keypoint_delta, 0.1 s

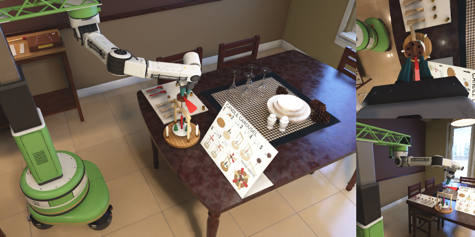R 34 931 1297, -13 96 27, 90 0 43, 21. Base. Camera 1264, 0 65 76, 100 0 0

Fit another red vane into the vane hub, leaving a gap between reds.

R482486534505501505507501499 B500500500
